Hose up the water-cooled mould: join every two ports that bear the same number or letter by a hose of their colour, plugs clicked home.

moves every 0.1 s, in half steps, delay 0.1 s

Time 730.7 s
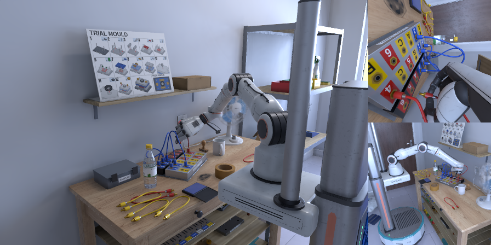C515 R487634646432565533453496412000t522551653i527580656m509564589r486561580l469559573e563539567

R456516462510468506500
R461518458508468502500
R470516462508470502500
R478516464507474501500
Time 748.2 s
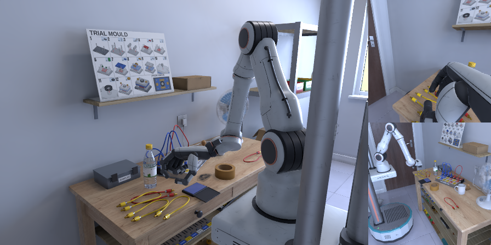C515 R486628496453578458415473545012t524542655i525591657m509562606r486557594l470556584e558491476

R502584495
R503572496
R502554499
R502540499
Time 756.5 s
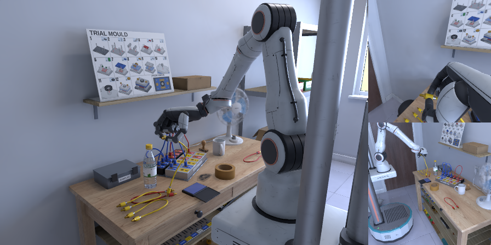C515 R478585516454578458415475547001t523548654i526577656m509564589r485561580l469559572e564481454

R499448514
R500456512
R498474505
R500492500
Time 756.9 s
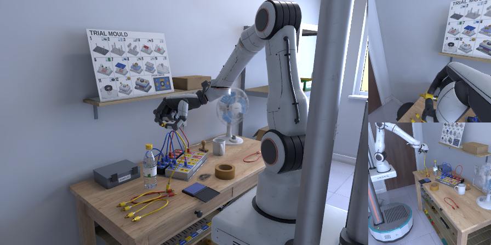C515 R477575519454578458415475547001t523548654i526577656m509564589r485561580l469559572e565480452

hold
R502498499
hold
hold
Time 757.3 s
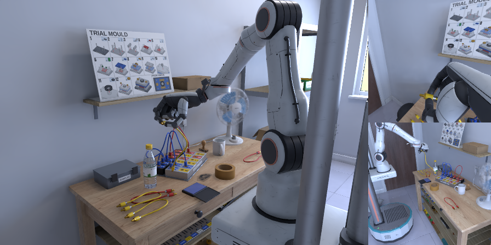C515 R477574519454578458415475547001t523548654i526577656m509564589r485561580l469559572e565480451

hold
hold
hold
hold
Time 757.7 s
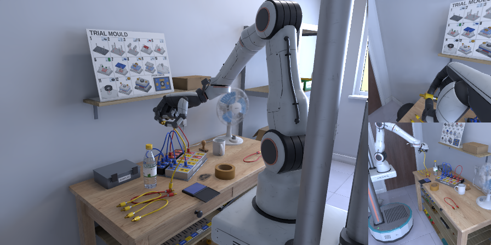C515 R477574519454578458415475547001t523548654i526577656m509564589r485561580l469559572e565480451

hold
hold
Rt507531484
hold
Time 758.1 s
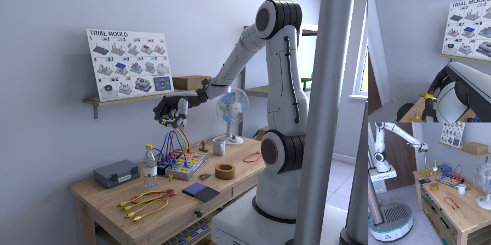C515 R477574519454578458415475547001t523548654i526577656m509564589r485561580l469559572e565480451

hold
hold
hold
hold
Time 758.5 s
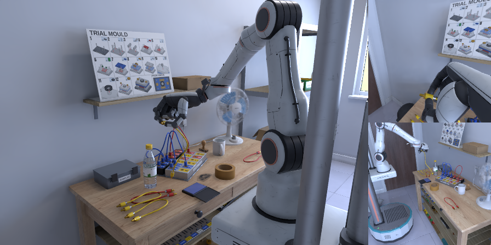C515 R477574519454578458415475547001t523548654i526577656m509564589r485561580l469559572e565480451

hold
hold
hold
hold
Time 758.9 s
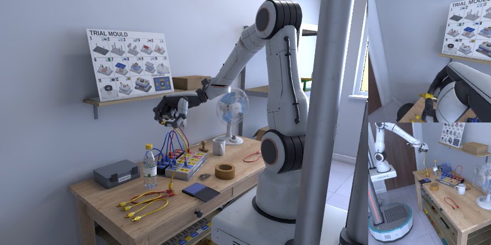C515 R477574519454578458415475547001t523548654i526577656m509564589r485561580l469559572e565480451

hold
hold
hold
hold
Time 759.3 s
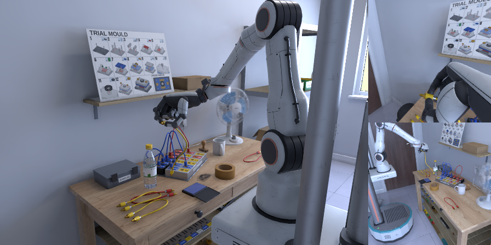C515 R477574519454578458415475547001t523549654i526577656m509564589r485561580l469559572e565480451

hold
hold
hold
hold
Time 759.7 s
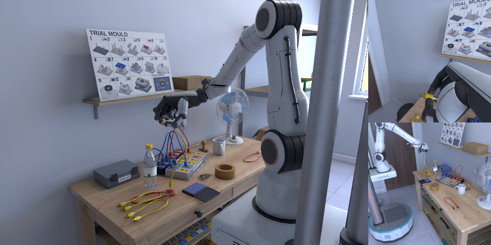C515 R477574519454578458415475547001t523548654i526577656m509564589r485561580l469559572e565480451

hold
hold
hold
hold
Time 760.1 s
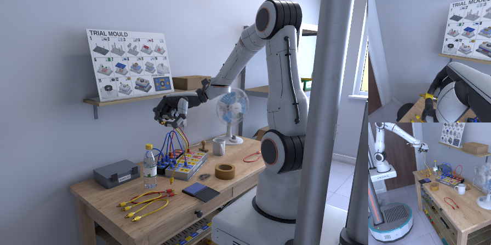C515 R477574519454578458415475547001t523548654i526577656m509564589r485561580l469559572e565480451

hold
hold
hold
hold
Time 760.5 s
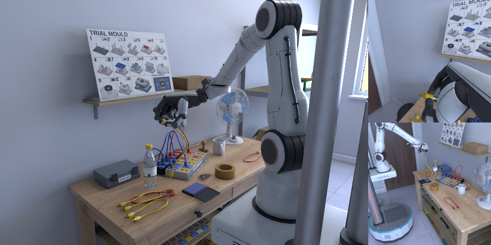C515 R477574519454578458415475547001t523549654i526577656m509564589r485561580l469559572e565480451

hold
hold
hold
hold
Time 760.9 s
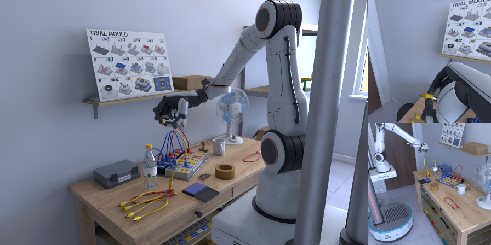C515 R477574519454578458415475547001t523548654i526577656m509564589r485561580l469559572e565480451

hold
hold
hold
hold
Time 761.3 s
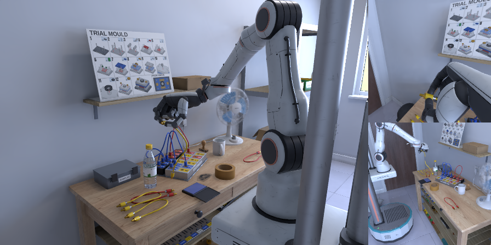C515 R477574519454578458415475547001t523549654i526577656m509564589r485561580l469559572e565480451

hold
hold
hold
hold
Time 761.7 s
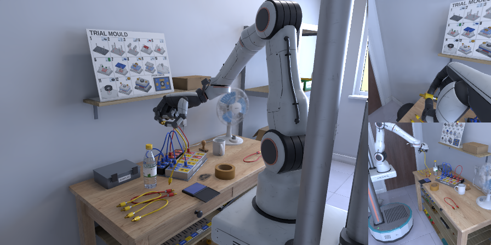C515 R477574519454578458415475547001t523548654i526577656m509564589r485561580l469559572e565480451

Rt508531483i507471479
hold
hold
hold
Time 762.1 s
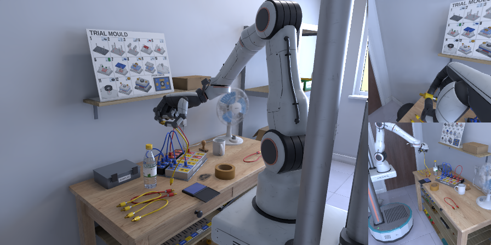C515 R477574519454578458415475547001t525548654i526577656m509564589r485561580l469559572e565480451

hold
hold
hold
hold
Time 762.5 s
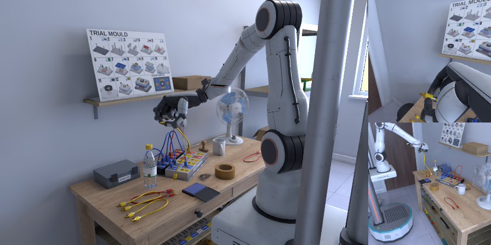C515 R477574519454578458415475547001t526548654i526577656m509564589r485561580l469559572e565480451

hold
hold
hold
hold
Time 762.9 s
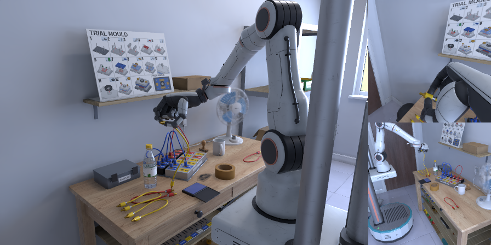C515 R477574519454578458415475547001t526548654i526577656m509564589r485561580l469559572e565480451

Rt505531483
hold
hold
hold
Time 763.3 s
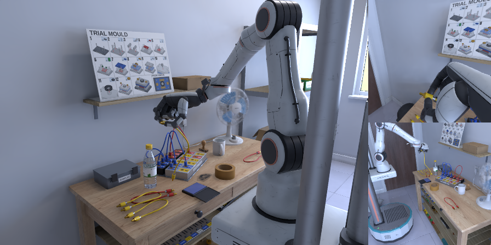C515 R477574519454578458415475547001t526548654i526577656m509564589r485561580l469559572e565480451

hold
hold
hold
hold
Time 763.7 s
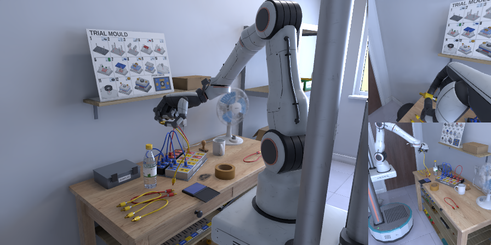C515 R477574519454578458415475547001t526548654i526577656m509564589r485561580l469559572e565480451

hold
hold
Rt504530484
hold
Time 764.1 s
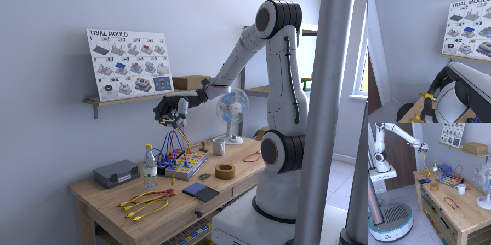C515 R477574519454578458415475547001t526548654i526577656m509564589r485561580l469559572e565480451

hold
hold
hold
hold
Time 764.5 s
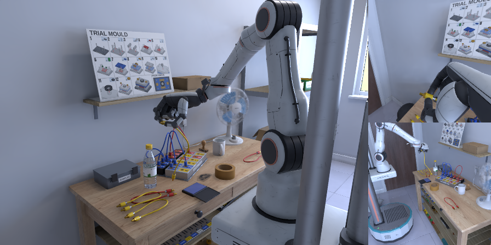C515 R477574519454578458415475547001t525548654i526577656m509564589r485561580l469559572e565480451

hold
hold
hold
hold
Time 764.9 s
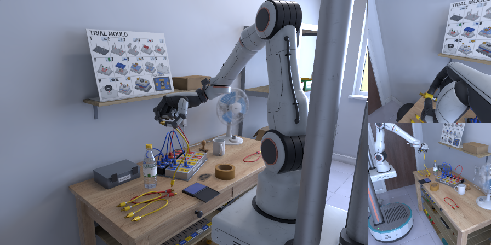C515 R477574519454578458415475547001t525548654i526577656m509564589r485561580l469559572e565480451

hold
hold
hold
hold
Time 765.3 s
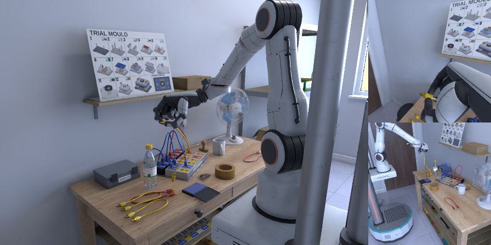C515 R477574519454578458415475547001t525548654i526577656m509564589r485561580l469559572e565480451

hold
hold
hold
hold
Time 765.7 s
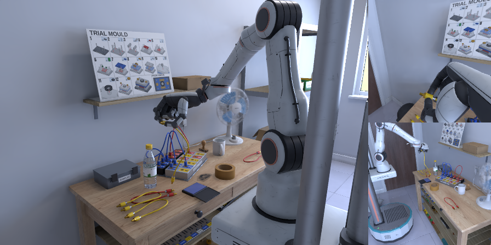C515 R477574519454578458415475547001t525548654i526577656m509564589r485561580l469559572e565480451

hold
hold
hold
hold
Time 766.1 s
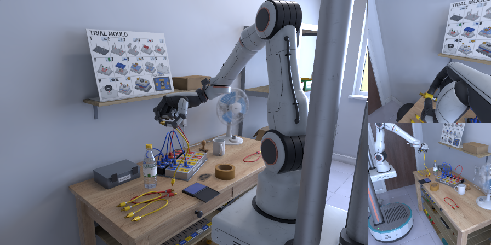C515 R477574519454578458415475547001t525548654i526577656m509564589r485561580l469559572e565480451

hold
hold
hold
hold
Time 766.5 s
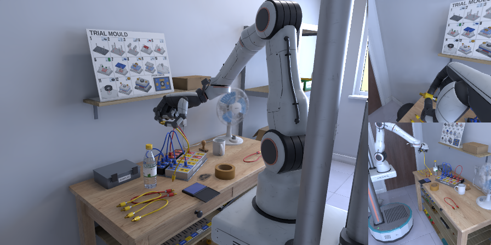C515 R477574519454578458415475547001t525548654i526577656m509564589r485561580l469559572e565480451

hold
hold
hold
hold
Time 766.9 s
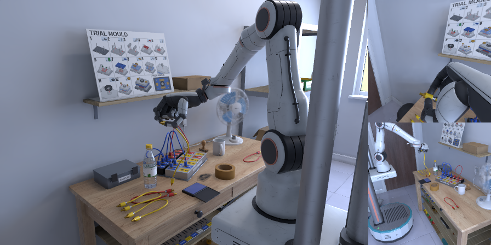C515 R477574519454578458415475547001t525548654i526577656m509564589r485561580l469559572e565480451

hold
hold
hold
hold
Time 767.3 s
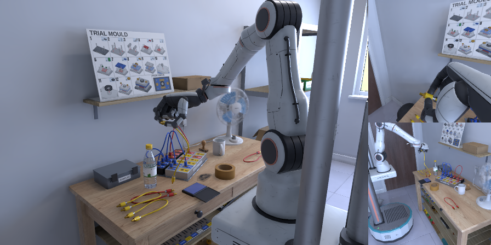C515 R477574519454578458415475547001t525548654i526577656m509564589r485561580l469559572e565480451

hold
hold
hold
Rt503530484i507471478
